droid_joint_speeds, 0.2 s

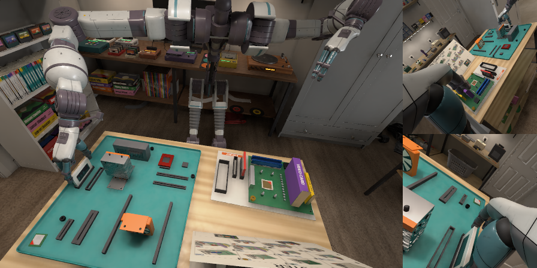R joints 103 87 -101 109 53 -43 51, 632 -554 72, 0 0 -100, 98 -19 0, 66, tips 22 -3 154, 21 114 155, 9 54 91. L joints 121 119 -70 139 119 -74 -17, 331 429 385, 0 0 -100, -77 64 0, 119, tips 21 12 152, 34 -127 155, 9 -129 155. Torso joints 477. Base. Camera 1100 -129 694, -74 6 -67, 3 100 7

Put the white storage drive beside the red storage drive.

[0.00, 0.00, 0.00, 0.00, 0.00, 0.00, 0.00, 0.58, 0.000, 0.033, 0.001, -0.002, -0.032, 0.001, 0.000, 0.004, -0.006, 0.00, 0.00, 0.00, 0.00, 0.00, 0.00, 0.00, 0.00, 0.000, 0.000, 0.000, 0.000, 0.000, 0.000, 0.000, 0.000, 0.000, 0.000, 0.000, 0.000, 0.00]
